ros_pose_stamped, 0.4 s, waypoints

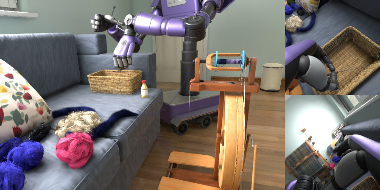R 767 33 959, -17 97 -19, 97 20 13, 168, tips 26 -18 216, 37 182 218, 7 183 219, -22 184 213, -49 181 180. L 733 143 627, -21 -34 -92, -77 -51 37, 0, tips 29 -66 195, 32 -93 199, 11 -77 113, -18 -74 100, -38 -72 91. Camera 1267 1570 885, -41 -86 -29, -90 44 -4
right_pose: {position: {x: 0.7669, y: 0.0327, z: 0.9593}, orientation: {x: -0.456, y: -0.622, z: -0.439, w: 0.461}}
right_gripper: {position: 0.1680}
right_thumb: {thumb_x: 0.0262, thumb_y: -0.0185, thumb_z: 0.2162}
right_index: {index_x: 0.0369, index_y: 0.1823, index_z: 0.2183}
right_middle: {middle_x: 0.0070, middle_y: 0.1831, middle_z: 0.2193}
right_ring: {ring_x: -0.0219, ring_y: 0.1838, ring_z: 0.2128}
right_little: {little_x: -0.0491, little_y: 0.1807, little_z: 0.1800}
left_pose: {position: {x: 0.7333, y: 0.1430, z: 0.6272}, orientation: {x: 0.870, y: -0.448, z: -0.014, w: 0.205}}
left_gripper: {position: 0.0000}
left_thumb: {thumb_x: 0.0290, thumb_y: -0.0656, thumb_z: 0.1952}
left_index: {index_x: 0.0317, index_y: -0.0932, index_z: 0.1986}
left_middle: {middle_x: 0.0114, middle_y: -0.0774, middle_z: 0.1126}
left_ring: {ring_x: -0.0177, ring_y: -0.0739, ring_z: 0.1004}
left_little: {little_x: -0.0379, little_y: -0.0716, little_z: 0.0909}

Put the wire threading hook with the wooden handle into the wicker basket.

right_pose: {position: {x: 0.7670, y: 0.0327, z: 0.9592}, orientation: {x: -0.456, y: -0.622, z: -0.439, w: 0.460}}
right_thumb: {thumb_x: 0.0261, thumb_y: -0.0185, thumb_z: 0.2162}
left_pose: {position: {x: 0.7334, y: 0.1430, z: 0.6066}, orientation: {x: 0.870, y: -0.448, z: -0.014, w: 0.205}}
left_thumb: {thumb_x: 0.0293, thumb_y: -0.0684, thumb_z: 0.1943}
left_index: {index_x: 0.0321, index_y: -0.0899, index_z: 0.1972}
left_middle: {middle_x: 0.0114, middle_y: -0.0776, middle_z: 0.1127}
left_ring: {ring_x: -0.0180, ring_y: -0.0743, ring_z: 0.0998}
left_little: {little_x: -0.0369, little_y: -0.0717, little_z: 0.0912}
